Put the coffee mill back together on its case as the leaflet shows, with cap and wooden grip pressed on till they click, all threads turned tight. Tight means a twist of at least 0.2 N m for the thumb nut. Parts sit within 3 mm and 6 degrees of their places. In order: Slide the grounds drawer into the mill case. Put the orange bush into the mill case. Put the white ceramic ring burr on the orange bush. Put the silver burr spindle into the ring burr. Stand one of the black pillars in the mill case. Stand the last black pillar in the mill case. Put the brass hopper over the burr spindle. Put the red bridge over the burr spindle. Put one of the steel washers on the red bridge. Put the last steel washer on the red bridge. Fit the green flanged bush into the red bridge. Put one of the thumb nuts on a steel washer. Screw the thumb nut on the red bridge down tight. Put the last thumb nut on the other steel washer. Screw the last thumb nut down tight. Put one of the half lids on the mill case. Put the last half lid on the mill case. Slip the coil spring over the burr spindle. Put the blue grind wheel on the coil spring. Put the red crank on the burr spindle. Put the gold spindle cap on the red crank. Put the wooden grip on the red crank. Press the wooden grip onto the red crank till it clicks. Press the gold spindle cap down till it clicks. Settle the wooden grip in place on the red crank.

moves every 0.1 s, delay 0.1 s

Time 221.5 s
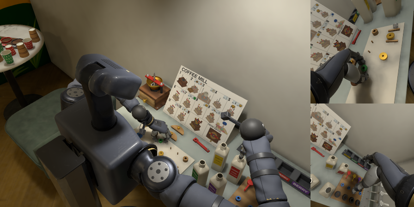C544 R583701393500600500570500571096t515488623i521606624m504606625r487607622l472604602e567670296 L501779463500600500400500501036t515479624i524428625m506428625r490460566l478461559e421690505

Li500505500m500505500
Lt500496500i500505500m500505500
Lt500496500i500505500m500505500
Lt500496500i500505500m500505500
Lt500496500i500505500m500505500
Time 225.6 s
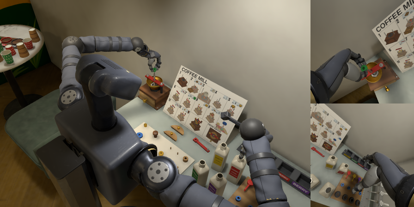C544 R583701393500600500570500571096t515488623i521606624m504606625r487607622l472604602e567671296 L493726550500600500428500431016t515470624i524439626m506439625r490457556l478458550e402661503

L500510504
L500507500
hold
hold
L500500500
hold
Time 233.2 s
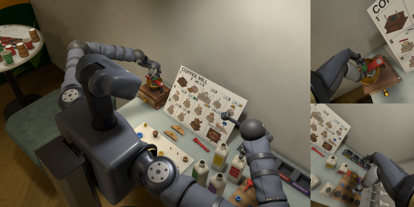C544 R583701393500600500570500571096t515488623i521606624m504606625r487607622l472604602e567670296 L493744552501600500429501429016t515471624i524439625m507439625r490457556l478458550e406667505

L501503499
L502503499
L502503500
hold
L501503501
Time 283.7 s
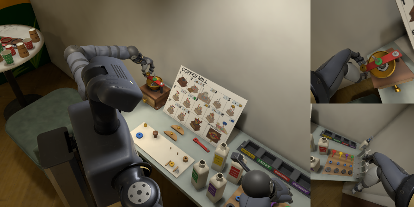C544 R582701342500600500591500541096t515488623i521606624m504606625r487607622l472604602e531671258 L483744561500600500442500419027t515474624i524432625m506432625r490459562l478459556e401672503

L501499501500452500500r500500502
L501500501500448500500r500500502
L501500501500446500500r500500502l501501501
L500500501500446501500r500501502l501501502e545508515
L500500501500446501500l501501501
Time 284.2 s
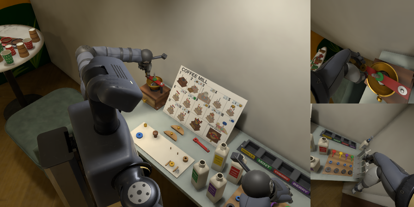C544 R582701342500600500591500541096t515488623i521606624m504606625r487607622l472604602e531671258 L483744562501600500525500403027t515474624i524432625m506432625r490459565l478460558e415676509

L501499501500446501500
L500501499499449501500
L500500499499468500500
hold
L499500499500498500500
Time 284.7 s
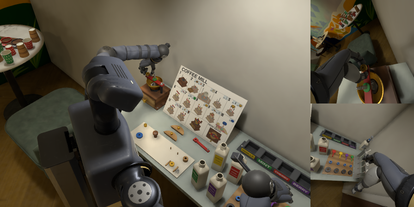C544 R582701342500600500591500541096t515488623i521606624m504606625r487607622l472604602e531671258 L483744562500600500590500456027t515474624i524432625m506432625r490460566l479461559e436680513

hold
hold
L501501501500502500500t500498501i500503501m500505500
L500500501500506500500t500497501
L499500500500515500500t500496500i500504500
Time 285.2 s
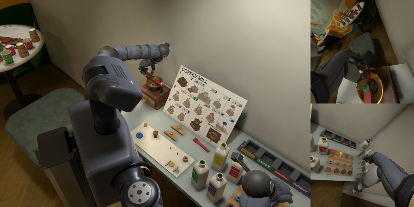C544 R582701342500600500591500541096t515488623i521606624m504606625r487607622l472604602e531671258 L483744562500600500590500457027t515474624i524432625m506433626r490460566l479461559e437680513

L500500499500525500500t500496499i500502499m500502499r500500499
L500500499500537500500t500494498i500502499m500503498r500500497l500500497
L500499500500546500500t500496498i500500499m500502498
L500499500500551500500t500494498i499502499m500503498r500500497l501500497
L499499499500552500500t500491498i499504499m500504499r500500497l501499498
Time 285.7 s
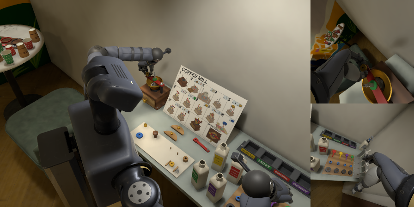C544 R582701342500600500591500541096t515488623i521606624m504606625r487607622l472604602e531671258 L483744562500600500555500417020t516471624i524435625m506435625r490460564l479461557e423678511

L499499499500552500500t500485496i499506499m500507498r500500497l501499498
L500499500500551499500t500481493i499509497m499510496r500500497l500500498
L500499500500546499500r500500497l500500498
L500499500500542499500t500482494i499510497m500511496l500500498e480497491
L500499500499539500500t500484495i499509498m500510497r500499498l500499498
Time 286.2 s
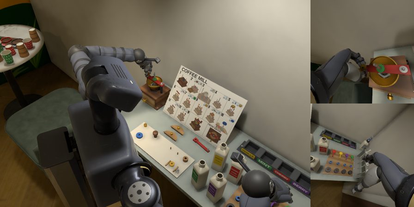C544 R582701342500600500591500541096t515488623i521606624m504606625r487607622l472604602e531671258 L483744561499600500466500406018t516468623i523436625m505436625r490460559l479460554e404672505

L500499500500535500500t500486496i499508498m500509497l500499498
L500499500500532500500t500489497i499506498m500508497r500499498
L499499500500531500500t500492498i499503499m500505498r499499499l500499499
L499499500500532500500t499493498
L499499500500533500500m500504499r499498499
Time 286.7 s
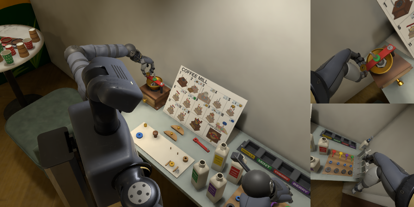C544 R582701342500600500591500541096t515488623i521606624m504606625r487607622l472604602e531672258 L483744562499600500417499445019t516470624i524436625m506436625r490459557l478459551e402672503

L500500500500533500500t499491498m500505498
L500500500500537499500t499490497i500505499m500506498
L500499500500543500500t499489497
L500499501500547500500t499490497e544507515
L500500501500550500500t498494498i499503499m501504498
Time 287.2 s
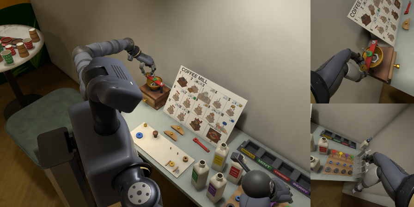C544 R582701342500600500591500541096t515488623i521606624m504606625r487607622l472604602e531672258 L483744562500600500400500508019t516470624i524436625m506436625r490457556l478458551e411676508

L501499500500539500500i499504499e549505511
L501499499500518500500t498493498m500505498
L500498500t499489497i499504499m500505498
Lt499486497i499505499m499506498
Lt499490498i499504499m500505499
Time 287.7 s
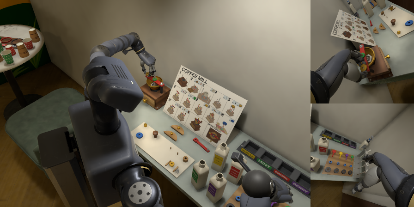C544 R582701342500600500591500541096t515488623i521606624m504606625r487607622l472604602e531672258 L483744562501600500418501557019t515470624i524436625m506436625r490457556l478458551e428678512

L500499500500496501500t500496499i500502499m500503499
L500500499500488501500t500501500i500501500m500500499
L500500500500474500500t500502500i500498500m500499500
L499500500500459500500t500502500i500497500m500497500
L499500499500453500500
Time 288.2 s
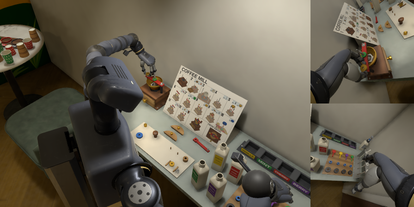C544 R582701342500600500591500541096t515488623i521606624m504606625r487607622l472604602e531672258 L483744562500600500408500540022t515472624i524436625m506436625r490457556l478458551e422677511

L499499498501456499500
L500500499501461499500m500499500r500500501l500500501
L501500499500464500500t500501500i500499500m500499500r500500503l501502503
L501500499500466500500
L501500500500468499500m500499500r500500504l500501502
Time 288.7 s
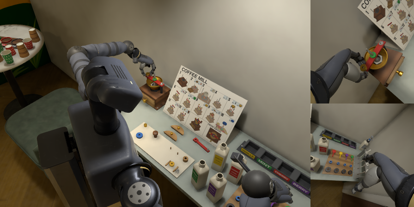C544 R582701342500600500591500541096t515488623i521606624m504606625r487607622l472604602e531672258 L483744562499600500407499464025t515473624i524433625m506433625r490458557l478459552e403674504

L500500500500469499500t500501500r500502506l501502503
L500500500500468500500l501502503
L500499500500467500500l501502503
L501500500500465500500r500500502l500500502
L501500501500459500500r500500502
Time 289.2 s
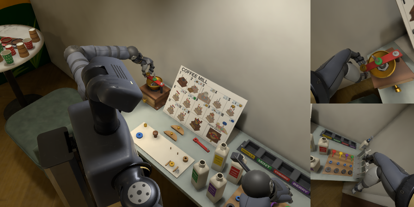C544 R582701342500600500591500541096t515488623i521606624m504606625r487607622l472604602e531672258 L483744561500600500442500419027t515474624i524432625m506432625r490460564l479462557e401672503

L501500501500452500500l500499501
L500500501500448500500l500499501
L501500501500446500500
L501500501500446501500l500500501e546508515
L501500501500446501500
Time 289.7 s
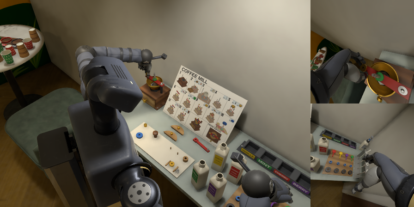C544 R582701342500600500591500541096t515488623i521606624m504606625r487607622l472604602e531672258 L483744562501600500525500403027t515474624i524432625m506432625r490460566l478461559e415676509

L500499501500446501500
L499501499499449501500
L500500499499468500500
L500500499500488500500
hold
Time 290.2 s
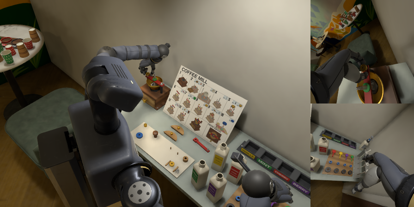C544 R582701342500600500591500541096t515488623i521606624m504606625r487607622l472604602e531671258 L483744562500600500590500456027t515474624i524432625m506432625r490460566l478461559e436680513

hold
L500500500499502500500t500496500i500503500m500504500
L501500501499506500500
L500500500500515500500i500504500m500504500
L500500500500525500500t501494499i499502500m500503499r500500499
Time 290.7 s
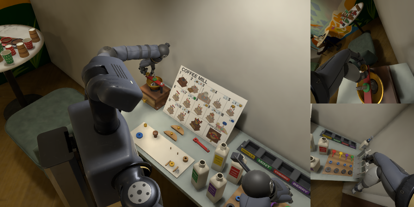C544 R582701342500600500591500541096t515488623i521606624m504606625r487607622l472604602e531671258 L483744562500600500589500454022t515472624i524434625m506434625r490460566l478461559e436680513

L499500500500537500500t501486496i499505498m500506497r500500497l501499498
L499500500500546500500t501485495i499505498m500506497l501499497
L499500499500551500500t500487496i499505499m500506498r500500497
L499500500500552499500t500486496i499506499m500507498r500500497l501499498
L500500500500552499500t500485495i499507498l501499498
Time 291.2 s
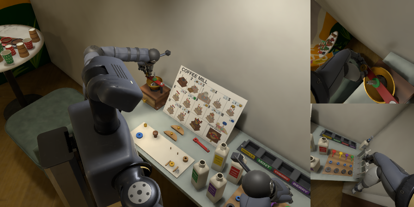C544 R582701342500600500591500541096t515488623i521606624m504606625r487607622l472604602e531671258 L483744561499600500538500408019t516469624i523436625m506436625r490460563l479460557e419677510

L500500500500551499500t500483495i499508498m500508497r500500497l500500498
L500500500500547499500t500485495i499507498l500500498
L500500500500542500500t500487496i499506498m500507497r500499497l500500498e480496491
L500500500500538500500t500489497i499505499m500506498l500499498
L500499500500535499500t500492498i500503499m500505498r500499497l500499498
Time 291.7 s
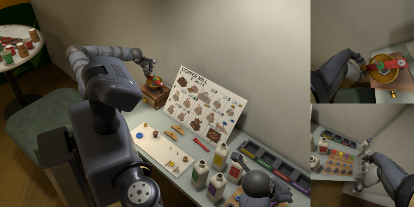C544 R582701342500600500591500541096t515488623i521606624m504606625r487607622l472604602e531672258 L483744561499600500452500412018t515469624i523436625m506436625r490459559l479460554e403672504

L499500500500533499500t500494499m500504499l500499498
L499500501500532500500r500499498
L500500501500532500500i499502500
L500500500500532500500r500499499
L500500500500533500500t499491498i499503500
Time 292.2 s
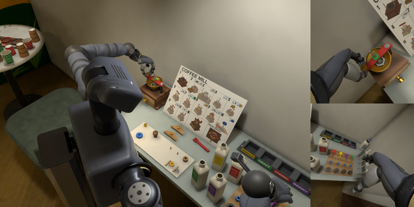C544 R582701342500600500591500541096t515488623i521606624m504606625r487607622l472604602e531672258 L483744562500600500411500455019t516470624i524436625m506436625r490458556l478458551e402673504

L500500501500538500500i500504499
L500500501500544500500t499495498i500503499m500503499
L501500501500549500500t498497499i500501499m500502499r500500501l501500501e545508515
L501500501500551500500r500500502l501501502
L501500500500537500500t498495499i499502499m500503499r500501503
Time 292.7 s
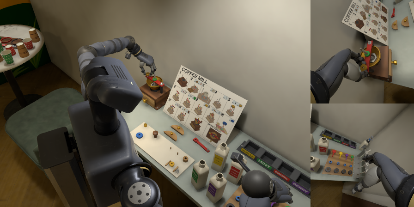C544 R582701342500600500591500541096t515488623i521606624m504606625r487607622l472604602e531672258 L483744562500600500404500527020t516470624i524435625m506435625r490458556l478458551e417677510

L500500499500517500500t499491498i499506499m500504499r500500501l500500501
Lt500488497m500504499r499499499l500499499
Lt500491498i500505499m500502499
Lt501494498i500504499m500502499
L500500499500494501500t501498500i500502500m500501500
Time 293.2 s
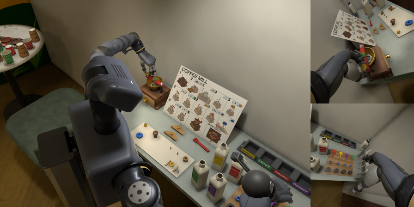C544 R582701342500600500591500541096t515488623i521606624m504606625r487607622l472604602e531671258 L483744562501600500418501557019t514470624i524435625m506436625r490457557l478458552e429679512

L500500499500486501500t501500500i499500500m500500501r501501501l500501501
L499500499500472500500t500501500i499498500m500498500
L499501499500458500500t501502500i500496500m500497500
L499500499500453500500t501502500
L500499499500457499500m500498500
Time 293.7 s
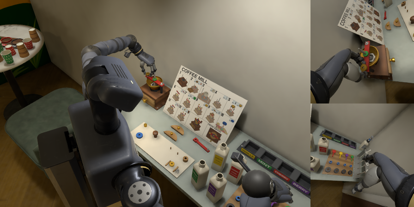C544 R582701342500600500591500541096t515488623i521606624m504606625r487607622l472604602e531671258 L483744562499600500402499522023t513472624i524433625m507434625r491458558l478459553e416676509

L501499499501461499500r500500502l500500502e472494489
L501500499500464499500m500499500
L501499499500467499500t501501500r500502503
L500499499500468500500r500502504l500500502
Re500499500 L500500500500468500500e495500498
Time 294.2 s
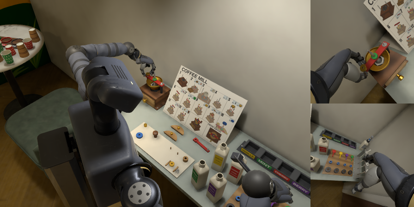C544 R582701342500600500591500541096t515488623i521606624m504606625r487607622l472604602e531672258 L483744562500600500412500453027t514474624i524431626m507432625r491459560l478459554e402672504

L500500500500468500500l501502503
L501499501500467500500r499500503l501501503
L500500501500465500500l501501503
L501500501500458500500
L501500501500451500500
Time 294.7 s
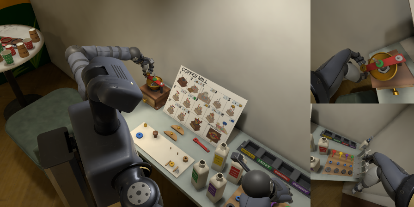C544 R582701342500600500591500541096t515488623i521606624m504606625r487607622l472604602e531672258 L483744561500600500454499411028t515474624i524431626m507432625r490460565l479461559e403673504

L501500501501447500500
L501500501500446500500e541509515
L500501501500446500500
L500500501500446501500e548508511
L500501500499446501500
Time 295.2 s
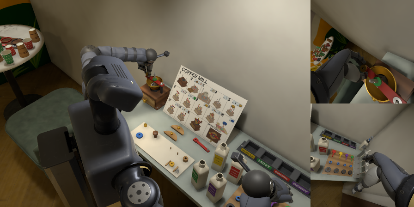C544 R582701342500600500591500541096t515488623i521606624m504606625r487607622l472604602e531671258 L483744562501600501545500411028t515474624i524431626m507432625r490460566l479461559e420677510

L501499500499451501500
L501501499499470501500
L500500499
hold
hold
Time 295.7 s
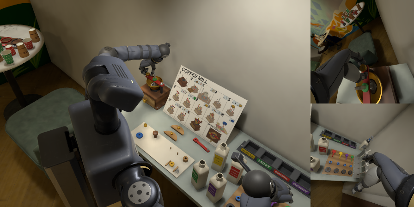C544 R582701342500600500591500541096t515488623i521606624m504606625r487607622l472604602e531671258 L483744562500600500590500457028t515474624i524431626m507432625r490460566l479461559e437681513

hold
hold
L501501500
hold
L500500500
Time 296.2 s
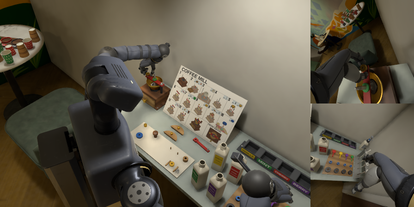C544 R582701342500600500591500541096t515488623i521606624m504606625r487607622l472604602e531671258 L483744562500600500590500457028t515474624i524431626m507432625r490460566l479461559e437680513

hold
hold
L500500500500502500500t500496500i500505500m500504500
L500500500500505500500t501493499i499504499m500503499
L500500500500514500500t500497500i500504500m500503500
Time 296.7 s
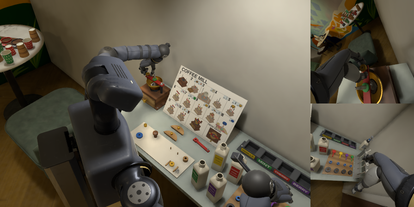C544 R582701342500600500591500541096t515488623i521606624m504606625r487607622l472604602e531671258 L483744562500600500589500455024t515473624i524434626m507433626r490460566l479461559e437680513

L500500500500525500500t501494498i499503499m500503498
L499500499500537500500t501488496i499506498m499507497r500500497l500500498
L499500499500546499500t501483494i499508497m499509496l501500497
L499499499500551499500
L499499500500552500500t499482494i499507498m500509497r500500497l501499497
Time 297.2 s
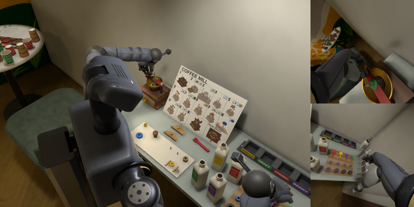C544 R582701342500600500591500541096t515488623i521606624m504606625r487607622l472604602e531671258 L484744562500600500547500412017t517469623i523438624m506435624r490460563l479461557e424678511

L499499500500552500500t499482494i499508498m500510497
L499499500500551499500r500500497l500500498
L498499501500547499500t499483494i499507498m500509497r500499497l500500498e471492488
L498499501500542499500t498485495i499505498m500508497l500500498
L499499501500539499500t497488497i499504499m500506498r500499497l500499498
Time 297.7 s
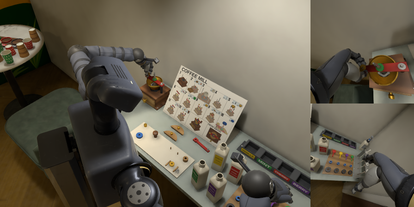C544 R582701342500600500591500541096t515488623i521606624m504606625r487607622l472604602e531671258 L483744561499600500459499409017t517469623i524438625m506436625r490460559l479460554e405673505

L499499502500535499500t497490497i499503499r500499498l500499498
L499499502500532499500t497491497m500505498
L499499502500531500500t498491497i500502499r500499499l500499499
L499500503500531500500t497492498m500504499r500499499
L499500503500532499500t497491498r500499499
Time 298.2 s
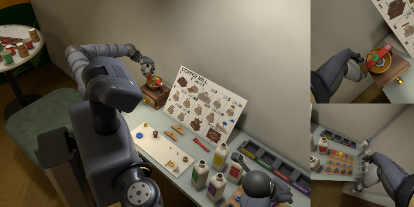C544 R582701342500600500591500541096t515488623i521606624m504606625r487607622l472604602e531671258 L483744561499600500413499450018t516470624i524438624m506435625r490459557l478459551e402672504

L500499503500533499500t498488496i499504499m500505498r500498499
L500499503500538500500m500506498
L500500503500543500500t497488497
L501500504499548499500i499505499m500507498e547509516
L502499504499550499500e560509515
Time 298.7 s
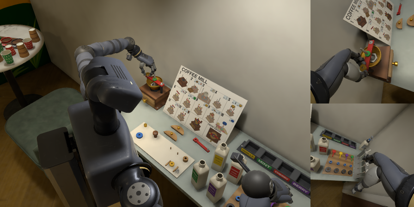C544 R582701342500600500591500541096t515488623i521606624m504606625r487607622l472604602e531671258 L482744561499600501402499518018t516469624i524437625m506435625r490457556l478458551e412676508

L502499503500537499500
L502499501499517500500t497491497i499505499m500505498
Lt497493498i499504499m500503499
L501499501500500500500t497495498i499503499m500502499
Lt498496498r499501501
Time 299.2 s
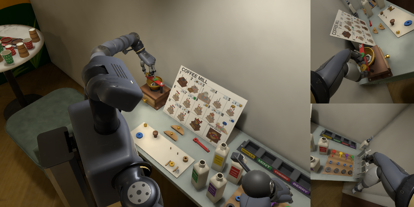C544 R582701342500600500591500541096t515488623i521606624m504606625r487607622l472604602e531671258 L483744562500600500418500557019t515470624i524436625m506436625r490457556l478458551e429678512

Lt498497499i500502499m500502499l500500501
L502499501500494500500t499498500i500501500m500501500r500500501
L501499501500486500500t500500501i500500501m500499500r501499499l500500499
L501500500500472500500t500501500i500498500m500498500l500500499
L500500500500457500500t501502500i500497500m500496500
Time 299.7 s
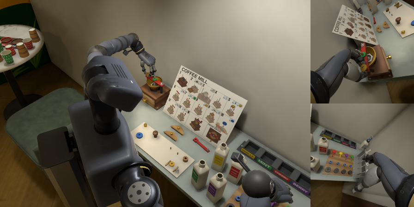C544 R582701342500600500591500541096t515488623i521606624m504606625r487607622l472604602e531671258 L483744562500600501411499545022t514471625i524435626m506435625r490457556l478458551e426678512

L500500499499453499500t501502499
L500499498500457499500
L500499499500460500500t500501500r500502502l500500501
L501499500500464499500t500501501r499501504l500500503
L501500499500467499500r499502507l501503505e486497494
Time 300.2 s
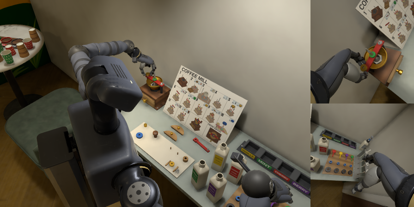C544 R582701342500600500591500541096t515488623i521606624m504606625r487607622l472604602e531671258 L483744562499600500405499469027t515474624i524432626m506431625r491458557l477458551e405673505

L501500499500468499500t500501500l501502505
L500500500500468500500r500500504l501501502
L500500500500468500500r500500502l501500502
L501500500500467500500r500500502
L501500501500465500500l500500502
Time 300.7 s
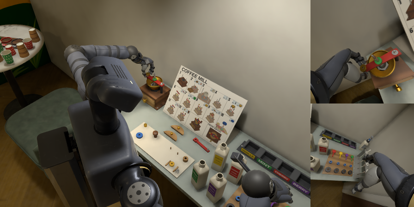C544 R582701342500600500591500541096t515488623i521606624m504606625r487607622l472604602e531671258 L483744562500600500438500422028t515475624i524432626m506431625r490459564l479461557e401672503

L501499501500458500500r500500502l500500502
L500500501500451500500r500501501
L501500501500448500500r500501501
L501500501500446500500
L500500501500446501500e545509514
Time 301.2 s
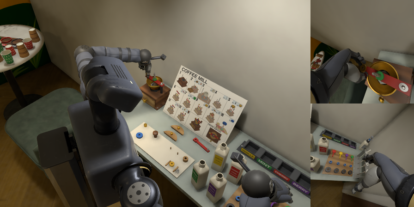C544 R582701342500600500591500541096t515488623i521606624m504606625r487607622l472604602e531671258 L483744562501600500517500401028t515475624i524432626m506431625r490460566l478461559e411675508

L500500501500446501500
L501499501500446501500
L500501499499451501500
L500501499499470500500
L500501500500489500500
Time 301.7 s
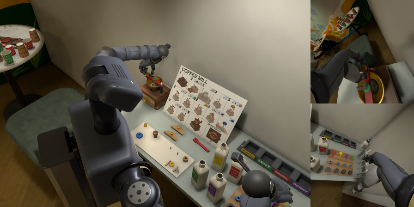C544 R582701342500600500591500541096t515488623i521606624m504606625r487607622l472604602e531671258 L484744562500600500589500454028t515475624i524432626m506431625r490460566l478461559e435680513

L499500500
hold
hold
Li500502500m500501500
L499500499499502500500t501498500
